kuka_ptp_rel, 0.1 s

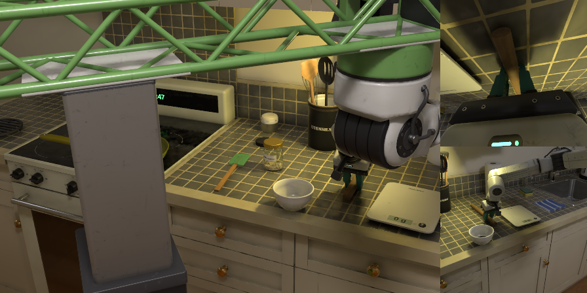R joints -22 77 -104 80 -124 63 -112, 616 521 17, 28 29 -92, -71 71 0, 25. Torso joints 548. Camera -144 -704 783, 26 87 -41, 95 -30 -4

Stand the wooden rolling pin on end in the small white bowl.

PTP_REL {A1 0.21, A2 0.80, A3 0.34, A4 0.79, A5 0.61, A6 0.64, A7 0.06}
GRIP(0.0)
